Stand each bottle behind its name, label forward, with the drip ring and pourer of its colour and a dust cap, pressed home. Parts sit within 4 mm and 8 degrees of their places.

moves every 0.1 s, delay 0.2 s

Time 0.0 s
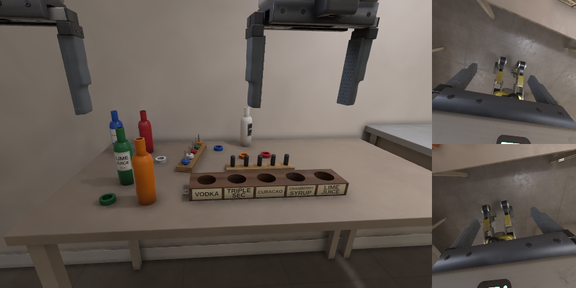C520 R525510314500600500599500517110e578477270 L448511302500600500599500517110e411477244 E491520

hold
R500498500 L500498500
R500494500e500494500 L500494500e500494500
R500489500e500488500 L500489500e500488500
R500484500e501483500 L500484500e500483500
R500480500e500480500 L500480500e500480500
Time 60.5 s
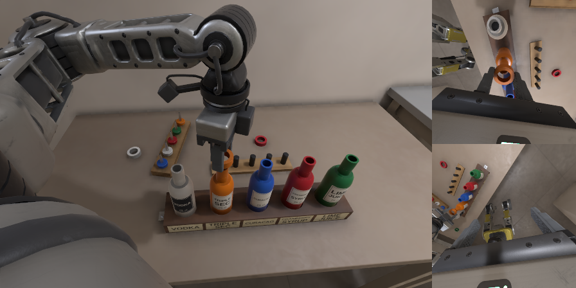C545 R580501273500600500581500442110e586467204 L502578315500600500534500594040e433534335 E536545

L500500500
L500500501
L500501501
L500503502
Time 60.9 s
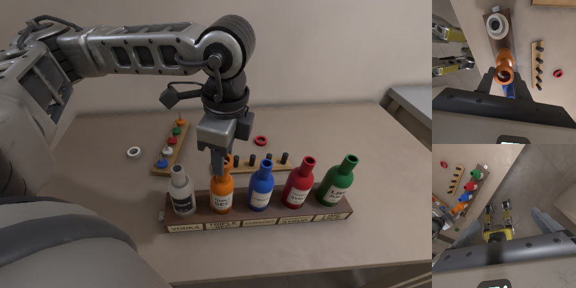C545 R580501273500600500581500442110e586467204 L502579315500600500534500594040e433534335 E536545

L500505501
L500506501
L500508500
L500510500
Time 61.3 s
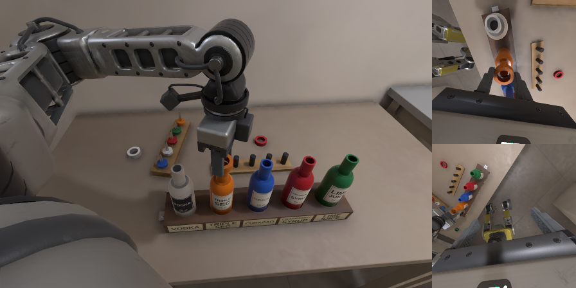C545 R580501273500600500581500442110e586467204 L502581316500600500534500594040e433535334 E536545

L500511500
L500512500
L500512500
L500512500
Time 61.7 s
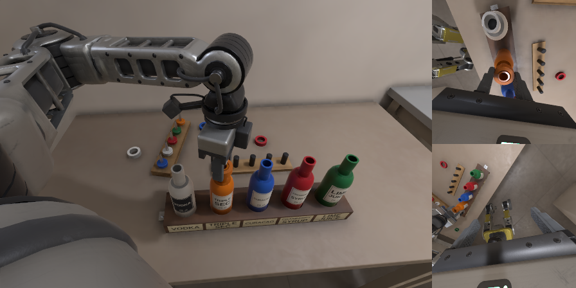C545 R580501273500600500581500442110e586467204 L502585316500600500534500594040e432537334 E536545

L500512500
L500511500
L500507500
L500502500
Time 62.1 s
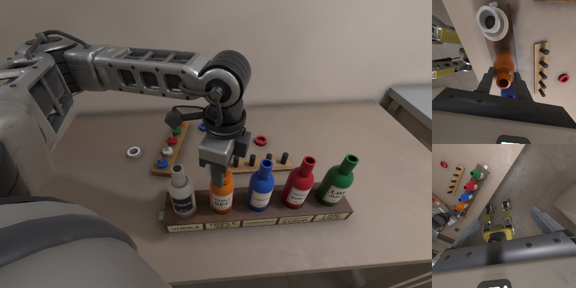C545 R580501273500600500581500442110e586467204 L502590316500600500534500594040e432539334 E536545

hold
hold
L500501500501500500516
hold
L500500500500500500500
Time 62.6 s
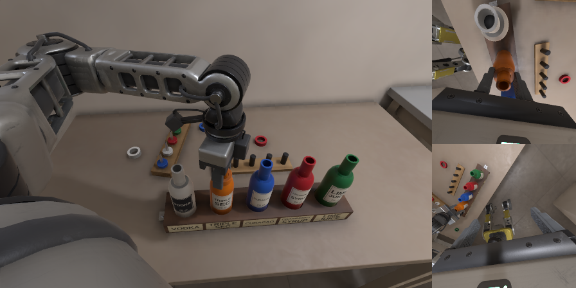C545 R580501273500600500581500442110e586467204 L502591316500600500534500594043e432539334 E536545

hold
L500492500
L500478500
L501466501500500500506e501483503
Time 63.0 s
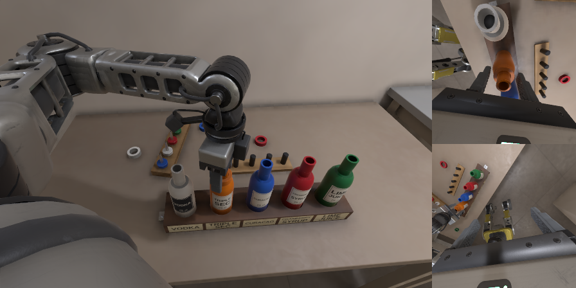C545 R580501273500600500581500442110e586467204 L502588316500600500534500594056e432539334 E536545

L502459503500499500500
L506466510500496499500
L512483520499493498500
L515500526499491498500
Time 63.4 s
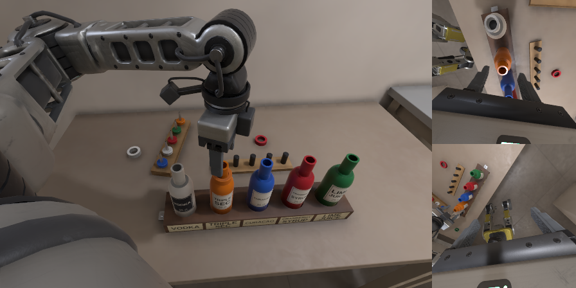C545 R580501273500600500581500442110e586467205 L503574318501600500532500595062e434531335 E536545

L514509525499491498500
L516516529500490497500
L521523537500487496500
L525528544500485496500
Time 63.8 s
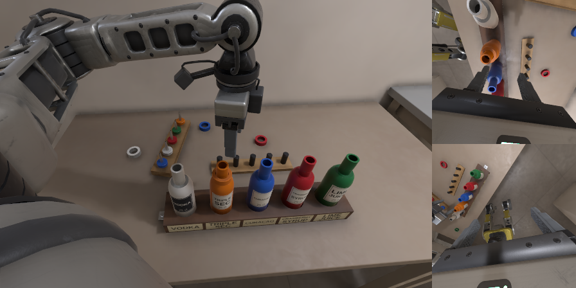C545 R580501273500600500581500442110e586467205 L511578332505600499516500599062e436533336 E536545

L527531548500484496500
L527533549500483495500
L527533549501483495500
L528533549502484495500
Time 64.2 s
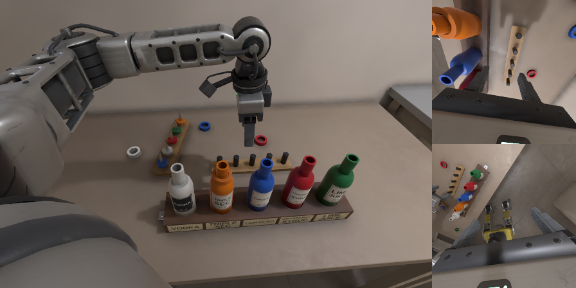C545 R580501273500600500581500442110e586467205 L521589349510599500494501600062e444539337 E536545

L528533549502484495500
L527535548502483495500
L525538545502484496500
L520537536502488497500
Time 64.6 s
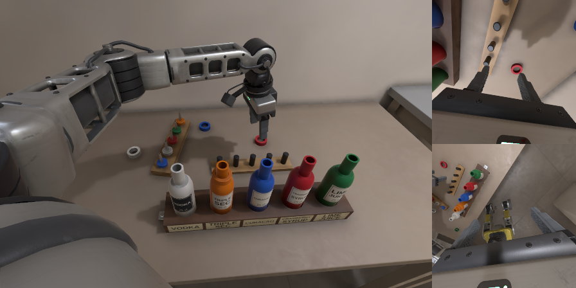C545 R580501273500600500581500442110e586467204 L533606373517598505467501594062e458546336 E536545

L513534523502492498500
L507524512502496498500
L503512504
hold
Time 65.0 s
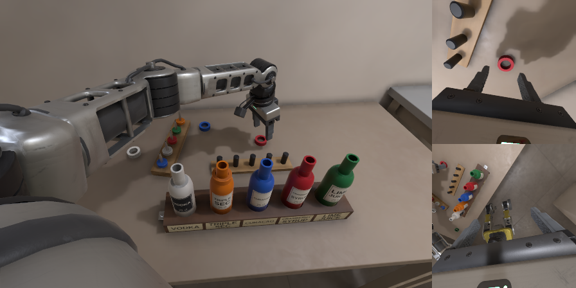C545 R580501273500600500581500442110e586467205 L538618381518598508458500591062e472551333 E536545

L500500500
hold
L500508500
L500522499
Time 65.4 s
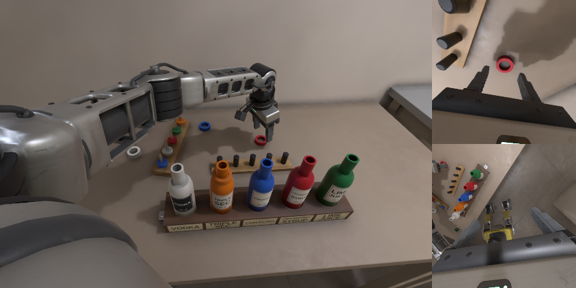C545 R580501273500600500581500442110e586467205 L538619382519598509458500591062e472551333 E536545

L500526498
L500515499
L501505500500500500460
L500501501500500500460
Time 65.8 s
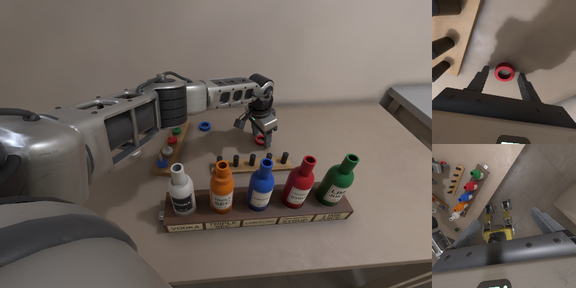C545 R580501273500600500581500442110e586467204 L538627381519598509458500591062e474555331 E536545

L500500500500500500460
L500500500500500500490
L500492499500500500490
L501477499500500500490
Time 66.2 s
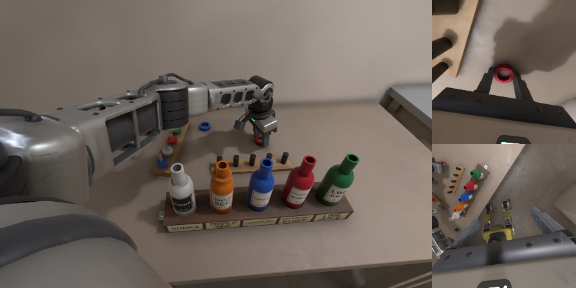C545 R580501273500600500581500442110e586467205 L538627382519598509458500591041e475555331 E536545

L506462492
L516453478
L522452466
L524455458
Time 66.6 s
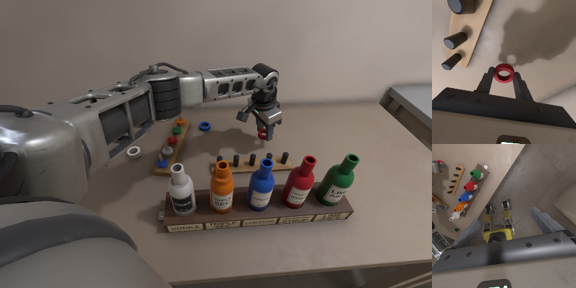C545 R580501273500600500581500442110e586467205 L543610375519598509458500591041e470549334 E536545

L522459452
L518460448e502481503
L512461447
L506461446
